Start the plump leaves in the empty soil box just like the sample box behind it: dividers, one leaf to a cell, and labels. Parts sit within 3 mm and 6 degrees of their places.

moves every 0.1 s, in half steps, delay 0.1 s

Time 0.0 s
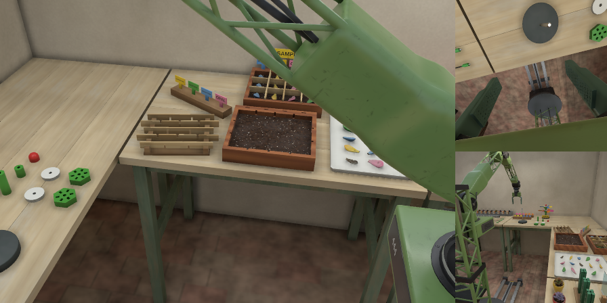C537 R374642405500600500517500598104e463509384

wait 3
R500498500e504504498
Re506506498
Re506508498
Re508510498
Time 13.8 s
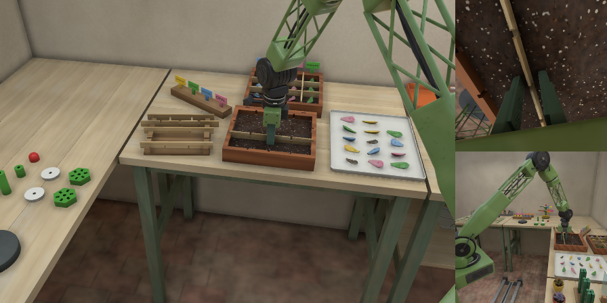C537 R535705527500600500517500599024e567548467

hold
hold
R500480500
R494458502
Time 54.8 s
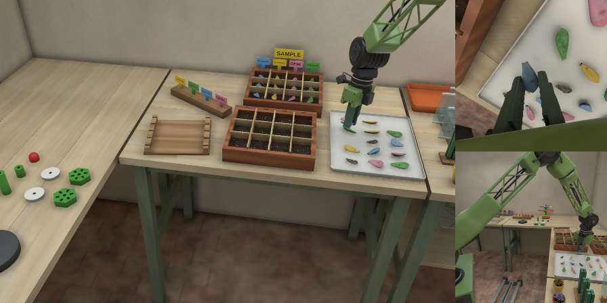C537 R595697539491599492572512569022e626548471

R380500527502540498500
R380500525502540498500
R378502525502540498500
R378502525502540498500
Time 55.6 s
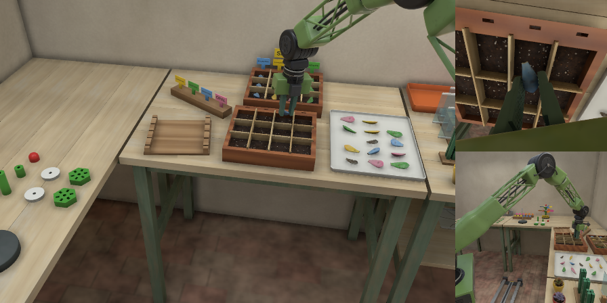C537 R544695550492600498598508517022e597563471

R387502524502540500500
R403500521502534498500
R427500516500524498500
R457500510500514500500
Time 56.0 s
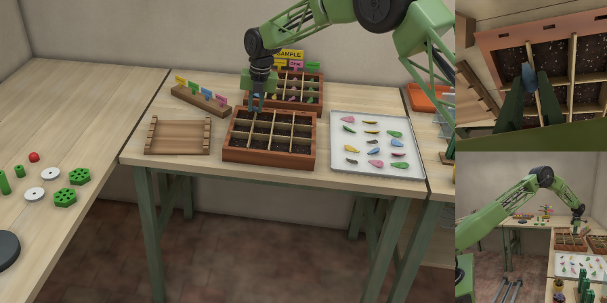C537 R520695554494600501599506489022e583575472

R484500503
R498500500
hold
hold
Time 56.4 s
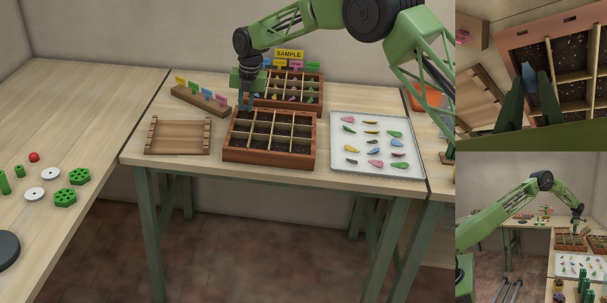C537 R515695556494600501598506483022e580579472

hold
R500514500
R500530500500496500500
R500538500
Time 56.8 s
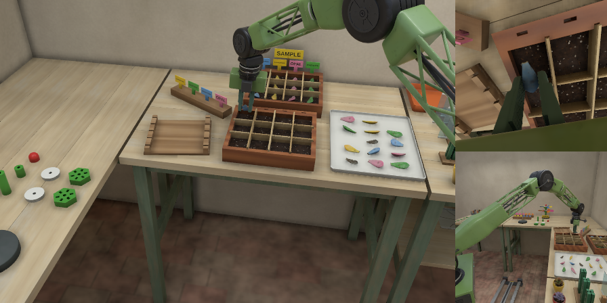C537 R515696556494600501598506483022e580580473

R500534500
R500526500
R500518500
R500510500
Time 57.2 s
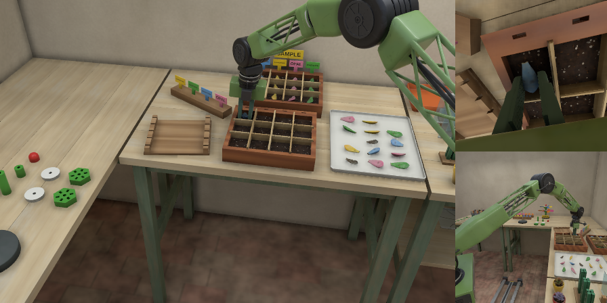C537 R515704556494600501599506485022e578583474

R500506500
hold
hold
hold
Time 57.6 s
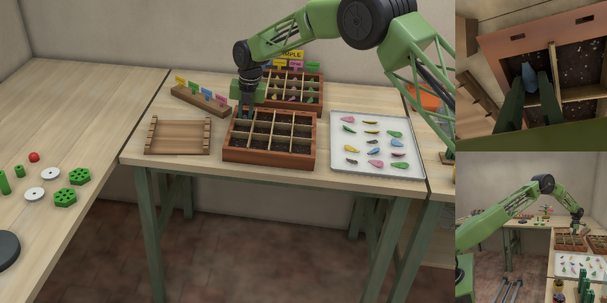C537 R515705556494600501599506485022e578584475

R500500500500500500505
hold
hold
hold
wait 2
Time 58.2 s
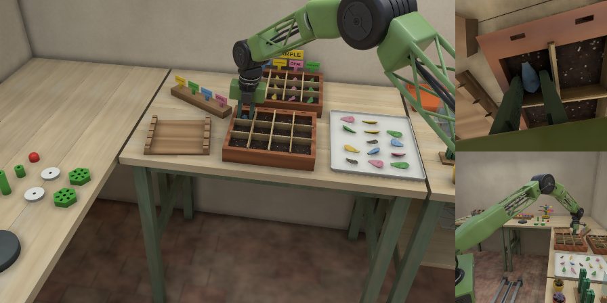C537 R515705556494600501599506485027e578584475

R500478500
R506456498500504500500
R538448492502516502500
R575458486502532502500
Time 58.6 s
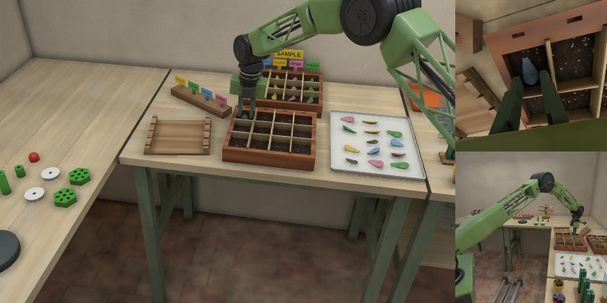C537 R516699555494600501598506483027e579581473

R605474480500544502500
R619490477500552502500
R627500477500554500500
R627500477500554500500
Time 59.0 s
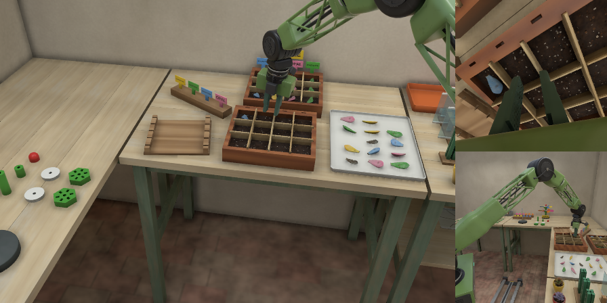C537 R539695551493600504587508451027e592565470

R627500477500554500500
R628500475500556502500
R628498475500554502500
R627500477500554500500
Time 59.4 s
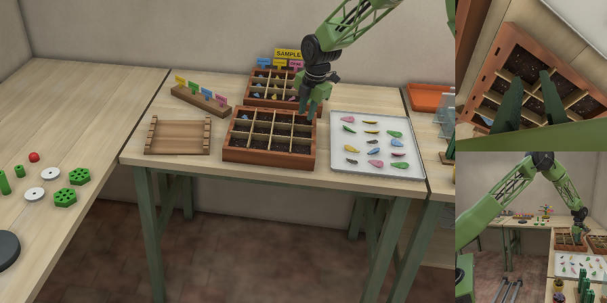C537 R567695546494600508560510420027e607553468

R627500477502554498500
R628500475502554498500
R628498475502554500500
R628500475500554500500
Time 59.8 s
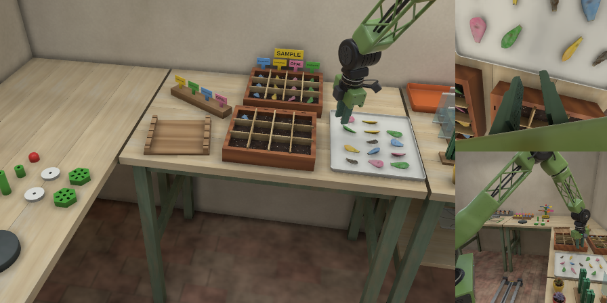C537 R594695541497599511524511403027e621544466

R628500475500554500500
R625502477502554498500
R619514477502552498500
R605530480500544498500
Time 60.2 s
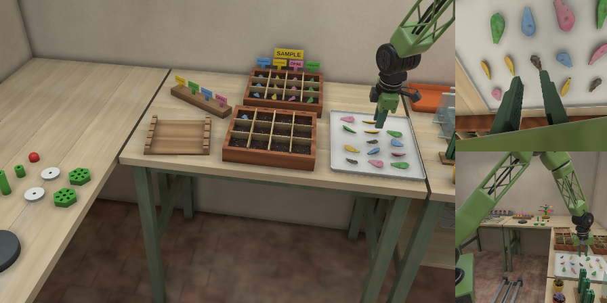C537 R621695536502599513483513402027e636538464

R569544488500528498500
R530546494500512498500
R506530498500504500500
hold
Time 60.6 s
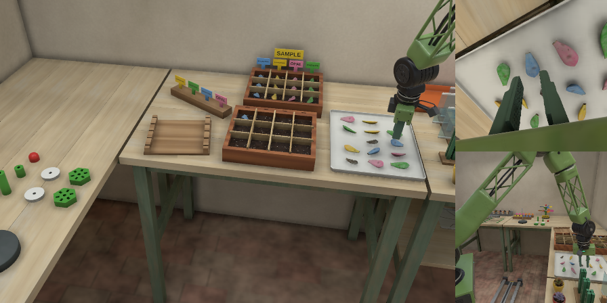C537 R634704533504599512466513407027e643540469

hold
hold
hold
hold
R500518500
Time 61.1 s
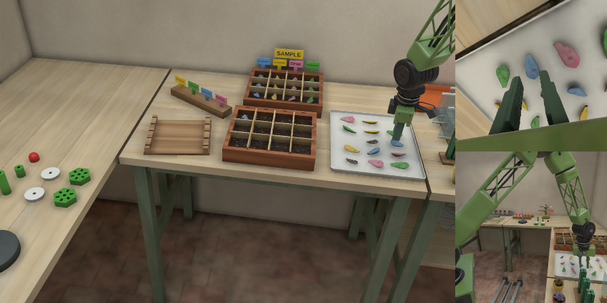C537 R634704533504599512466513407027e643541469

R500536502
R500542502
R500530500500502500500
R500518498
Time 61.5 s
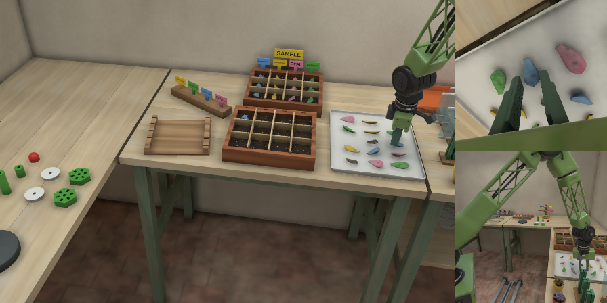C537 R634710534504599512466513407027e643545473

R500510500
hold
R500502500500500500497
hold
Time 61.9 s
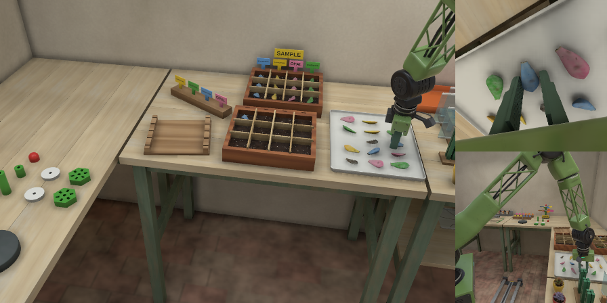C537 R634712534504599512465512407026e642547475

hold
hold
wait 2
R500502502500500500497
hold
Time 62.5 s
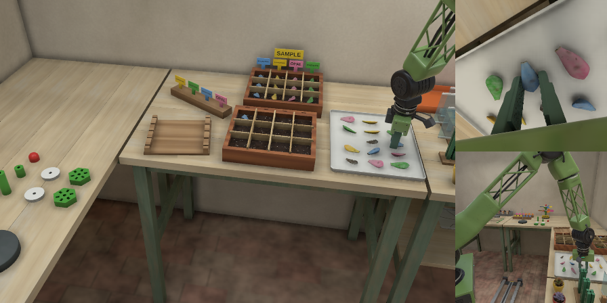C537 R634713533504599512465512407024e642547475

hold
hold
R500488500
R500466500
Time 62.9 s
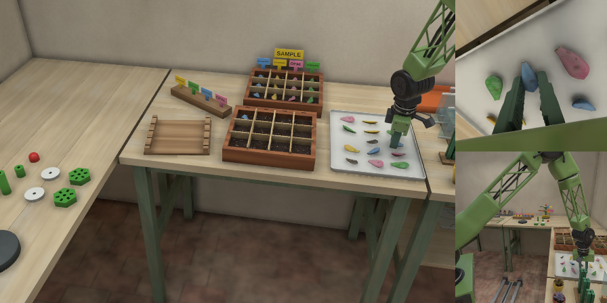C537 R634713534504599511465512407022e642547475

R490438499502494500500
R470416502500486500500
R436424502498474500500
R398458504498460500500
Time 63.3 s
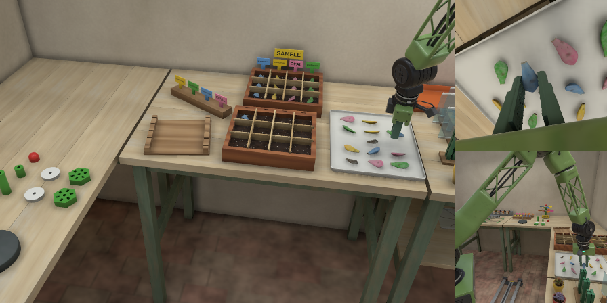C537 R631701534504599512470513405021e642539467

R376490505498450500500
R369500507498446500500
R370500505498446500500
R370502505498446500500
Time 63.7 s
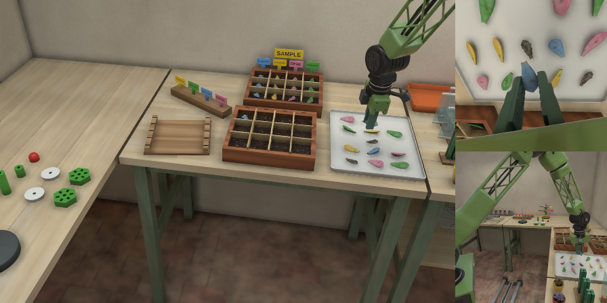C537 R607695535500599511504511401021e629539463

R370500505498446502500
R370500505498448502500
R370500505500448500500
R370500505500446500500
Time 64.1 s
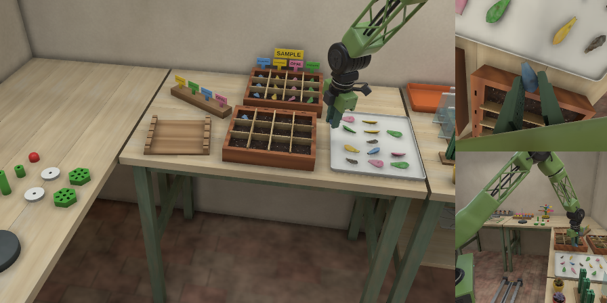C537 R579695536496600508542509410021e614545463

R372502505498446500500
R372500505498446500500
R372500503498448500500
R372500505500448500500
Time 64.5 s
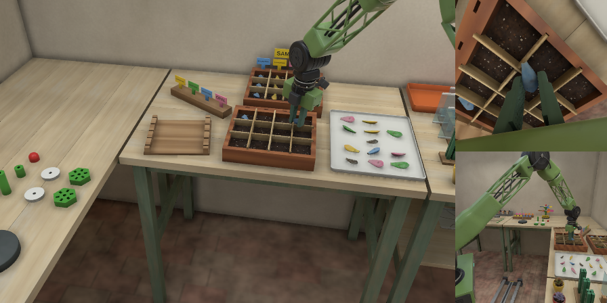C537 R551695536494600506574508434021e599552462

R374502505500448500500
R376500503500448500500
R394500504500454500500
R422502504500466500500
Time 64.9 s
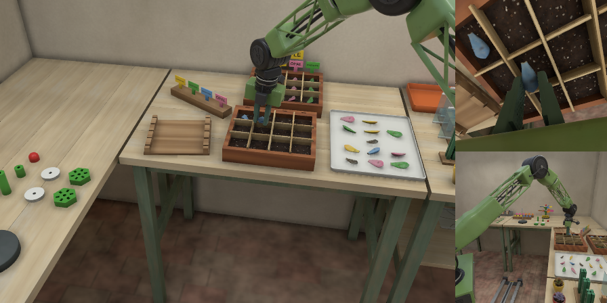C537 R523695537494600502594507467021e584563462

R454500501500480500500
R480500501
hold
hold
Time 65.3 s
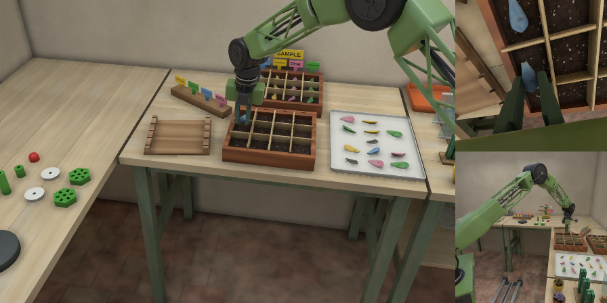C537 R512696538494600501598506484021e577569462

hold
R500514500
R502528502
R500538502
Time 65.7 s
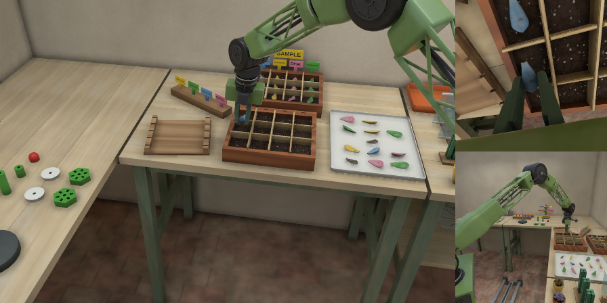C537 R512696537494600501598506483021e577569463

R500534500
R500528498
R500520500
R500512500
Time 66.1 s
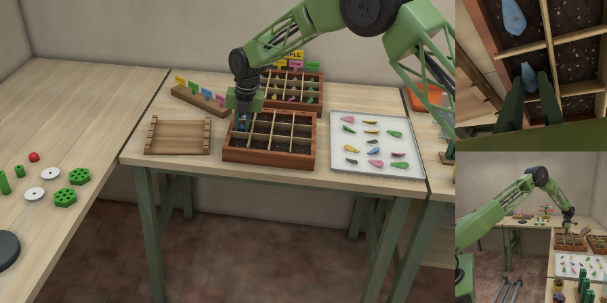C537 R512703538494600501598506483021e576573464

R500506500
hold
hold
R500500500500500500506
hold
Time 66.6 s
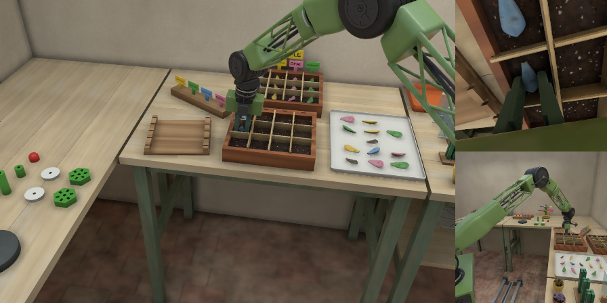C537 R512705538494600501598506483021e575574465

hold
hold
hold
hold
R500478500
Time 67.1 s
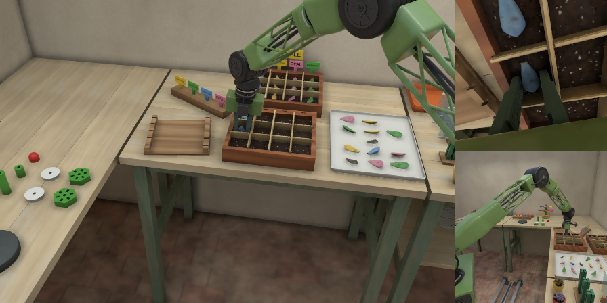C537 R512705538494600501598506483027e575574465

R506456500500496500500
R530448496500482500500
R559460491500466500500
R583476487500454502500
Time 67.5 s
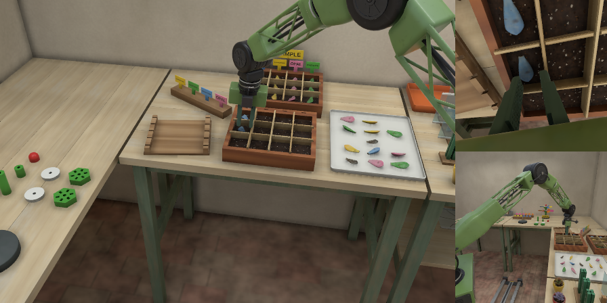C537 R516697537494600501599506492027e578569463

R595490485500446502500
R599500485500444502500
R599502485498444500500
R601498484498442500500
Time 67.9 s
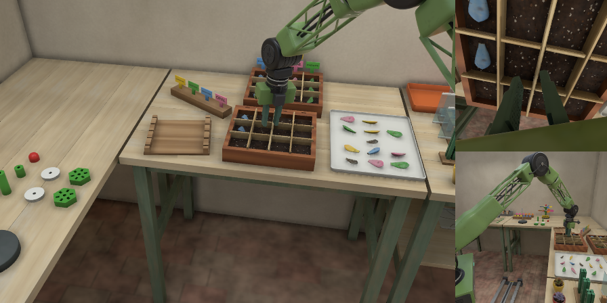C537 R536695534492600498595508531027e590558463

R599500483498442500500
R599498483498444502500
R599500483498444500500
R601500486498442500500
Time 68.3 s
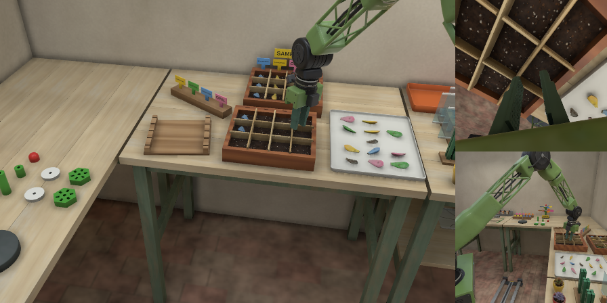C537 R558695531493600494573510567027e602551463

R599500485498442500500
R601500486498444500500
R601500486498444500500
R601498484498442500500
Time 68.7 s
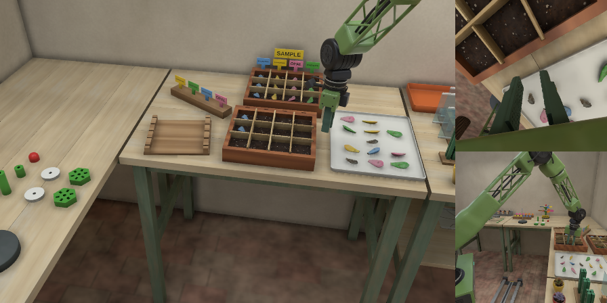C537 R579695527496599491539510591027e614546464

R601502486498442500500
R601500486498444500500
R599502485498444498500
R595514485498446498500
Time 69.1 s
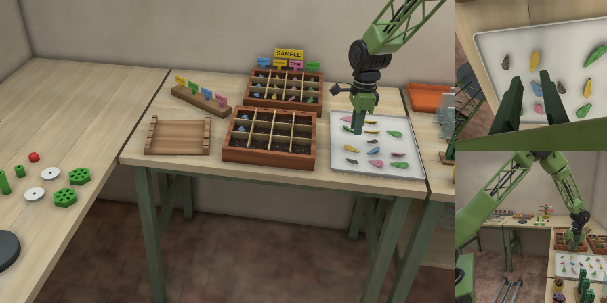C537 R601695524500599488498512599027e625542465

R587530489498452498500
R556544493498468500500
R524546497500486500500
R506532498
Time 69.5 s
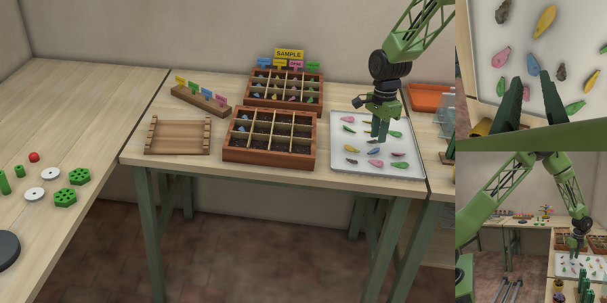C537 R616702522503599488469513594027e633542468

hold
hold
hold
R498516502
